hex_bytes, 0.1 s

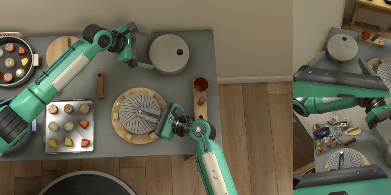R -9 1247 224, -86 36 35, 38 1 93, 11. L 9 1255 442, 74 67 5, 7 -1 -100, 110. Base. Camera 1348, 0 98 22, 100 0 0

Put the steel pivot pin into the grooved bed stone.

7EF80C81A7FA7F97F0F10800800800800800800000800800800
